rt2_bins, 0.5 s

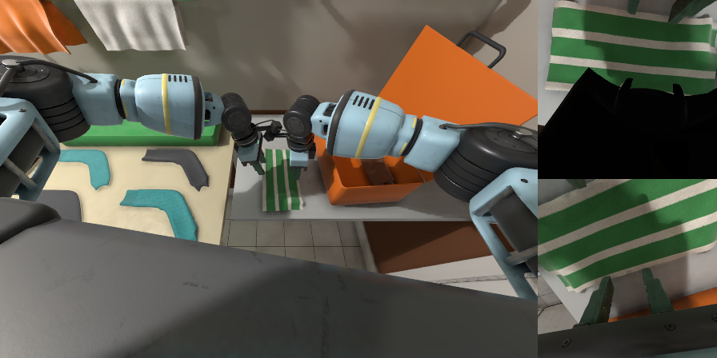R 525 -22 835, 0 -6 -100, 100 8 0, 38. L 524 92 837, 2 -28 -96, -100 -7 0, 38. Base. Head 9 57. Camera 179 11 1307, 53 9 -84, 16 -99 0

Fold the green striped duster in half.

0 132 129 117 127 129 147 166 124 120 117 124 129 147 166 128 128 128 128 128
